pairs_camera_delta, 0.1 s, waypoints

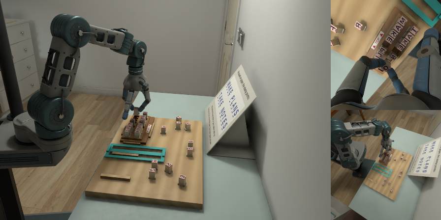R -127 -11 1208, -2 90 43, -95 -15 26, 16, tips 0 -17 157, 119 0 142, 0 18 157, -120 0 142. Base. Camera 635, 3 -90 -43

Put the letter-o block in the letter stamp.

position x=-9 y=+2 z=-1 rotation rx=-0.1 ry=-6.3 rz=-2.7 grip=-4 thumb thumb_x=+0 thumb_y=+1 thumb_z=-1 index index_x=+1 index_y=+0 index_z=-1 middle middle_x=+0 middle_y=-3 middle_z=-1 ring ring_x=+0 ring_y=+0 ring_z=+0 | base forward=+0 left=+0 turn_left=+0.0
